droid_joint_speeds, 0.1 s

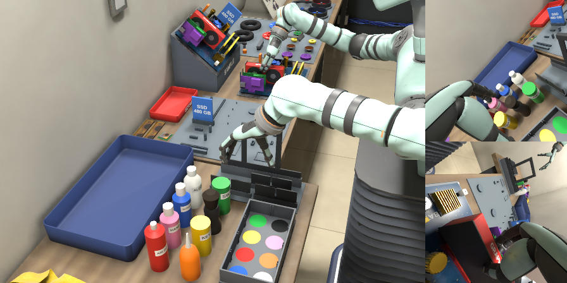R joints 44 58 -3 88 123 -101 -48, 576 -332 79, 41 1 -91, -1 100 1, 20, tips 13 24 103, 18 57 105, 4 58 105. L joints 69 128 -46 123 -90 67 -172, 426 406 233, -6 0 -100, -100 0 6, 81, tips 13 10 103, 18 -89 104, 3 -90 105. Torso joints 157. Base. Camera 215 1151 841, 30 -76 -58, -94 -34 -4

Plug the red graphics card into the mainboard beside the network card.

[0.00, 0.01, 0.00, 0.00, 0.01, 0.00, 0.00, 0.89, -0.006, -0.064, 0.017, -0.003, 0.055, 0.010, 0.001, 0.030, 0.005, 0.00, 0.01, -0.01, 0.01, 0.00, -0.01, 0.01, 0.00, 0.000, 0.000, 0.000, 0.000, 0.000, 0.000, 0.000, 0.000, 0.000, 0.002, 0.000, 0.000, 0.00]
